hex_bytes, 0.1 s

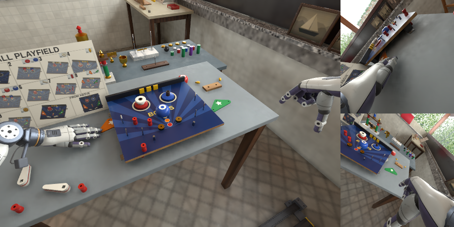R 361 327 340, 0 100 0, -32 0 95, 72, tips 15 -12 123, 15 106 123, 6 43 75, -10 40 66, -21 39 59. L -373 566 384, 7 98 17, -85 15 -50, 32, tips 55 -104 75, 26 -145 95, 4 -158 96, -17 -143 100, -40 -123 85. Base. Head -13 44. Camera 1335, 0 69 72, 100 0 0

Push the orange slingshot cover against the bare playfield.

800800800800800800408800800800800800800800800800800800800800800800800800800800800800B2B8008008008008008007FE80C8057FD7F47F2800800800800800800800800
